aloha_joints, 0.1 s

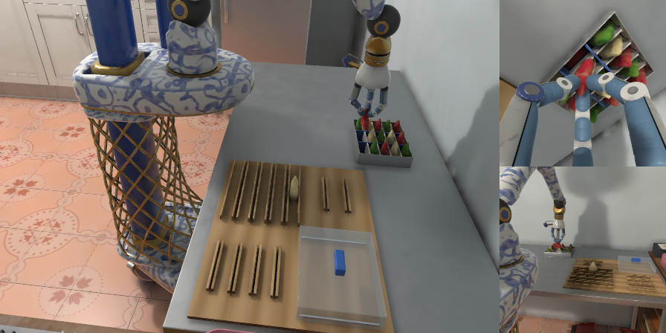R joints 14 42 6 97 6 39 -31, 559 -51 118, 6 13 -99, 95 29 9, 10, tips 0 -12 147, 11 6 146, -11 6 146. Torso joints 579. Base. Camera 354 -1044 629, -10 80 -60, 99 13 2
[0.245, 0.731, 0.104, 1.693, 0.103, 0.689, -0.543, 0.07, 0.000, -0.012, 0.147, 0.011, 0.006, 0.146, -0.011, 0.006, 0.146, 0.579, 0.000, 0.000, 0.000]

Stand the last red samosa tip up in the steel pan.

[0.227, 0.744, 0.090, 1.694, 0.099, 0.677, -0.516, 0.00, 0.000, -0.009, 0.145, 0.008, 0.003, 0.144, -0.008, 0.004, 0.145, 0.579, 0.000, 0.000, 0.000]
